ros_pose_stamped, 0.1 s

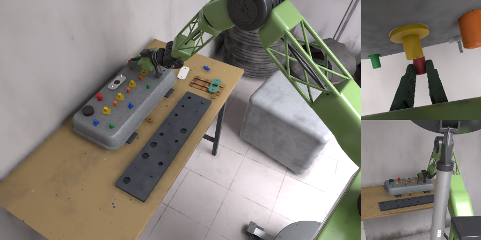R 1163 106 122, 83 38 -41, -42 91 0, 21. Camera 302 666 933, 44 -46 -77, -72 -70 0
pose: {position: {x: 1.1634, y: 0.1062, z: 0.1215}, orientation: {x: -0.180, y: 0.821, z: 0.114, w: 0.530}}
gripper: {position: 0.0206}

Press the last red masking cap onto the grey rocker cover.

pose: {position: {x: 1.1634, y: 0.1062, z: 0.1165}, orientation: {x: -0.180, y: 0.821, z: 0.114, w: 0.530}}
gripper: {position: 0.0000}
